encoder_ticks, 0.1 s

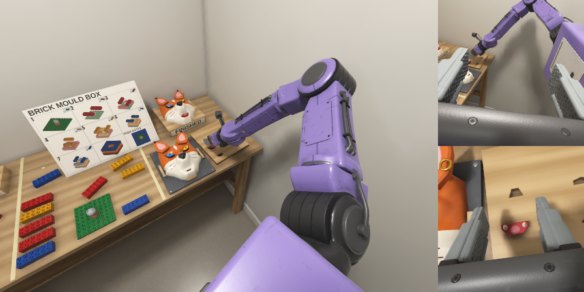R joints 130 57 4 103 3 23 114, 565 -461 75, 70 -10 -71, -14 -99 0, 56. L joints 146 106 64 121 143 90 -84, 330 259 508, 0 -100 -7, -100 0 -1, 94. Torso joints 805. Base. Head -45 48. Camera 106 -55 699, 48 -47 -74, -70 -71 0
3531,2702,2090,3217,2083,2313,3342,56,3707,3252,2774,3422,3671,3077,1093,94,805,0,0,2048,1540,2594

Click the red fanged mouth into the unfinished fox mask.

3454,2720,2149,3191,2046,2328,3348,56,3707,3252,2774,3422,3671,3077,1093,94,805,0,0,2048,1541,2594
